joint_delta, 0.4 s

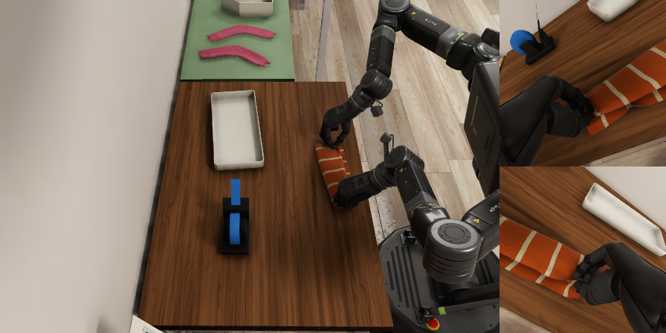R joints 107 49 -108 128 49 -63 89, 464 -121 19, -1 14 -99, 100 9 1, 0, tips 16 42 122, 25 54 125, 6 55 123, -10 41 60, -22 40 55. L joints 107 42 -108 132 47 -76 107, 442 103 17, 1 -14 -99, -100 -10 0, 0, tips 17 -42 123, 26 -57 126, 6 -55 123, -10 -40 61, -21 -40 54. Torso joints 181. Base. Camera 664 954 1078, 4 -68 -74, -100 -5 -1

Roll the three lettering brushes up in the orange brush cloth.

R497501498505497497502542t500478502i496528499m500518502r500500504l500499504 L498499500504498496504542t499522502i495477497m500480503r500500505l500501505 B500500500
